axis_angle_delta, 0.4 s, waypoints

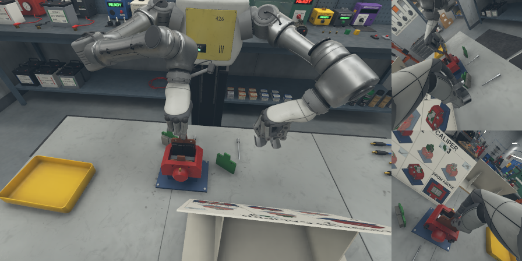R 658 -24 1055, 0 0 -100, 100 4 0, 0, tips 18 45 133, 18 59 135, 7 48 68, -11 46 61. L 638 226 1055, 0 0 -100, -5 100 0, 3, tips 18 -38 122, 19 -64 123, 7 -48 68, -11 -46 60. Camera 1058 64 1463, -71 -9 -69, -14 99 1

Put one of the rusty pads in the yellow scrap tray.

right position: 1.0 -3.0 6.9; rotation: -0.84 0.53 0.09 0.2; thumb: 0.4 2.9 -1.5; index: 0.5 -3.0 -1.6; middle: 0.0 0.0 0.0; ring: 0.0 0.1 -0.1
left position: 0.0 0.0 0.0; rotation: 0.98 -0.20 -0.04 0.7; gripper: 0.0; thumb: 0.3 -2.3 -1.0; index: 0.3 2.1 -1.3; middle: 0.0 0.0 0.0; ring: 0.0 0.0 0.0
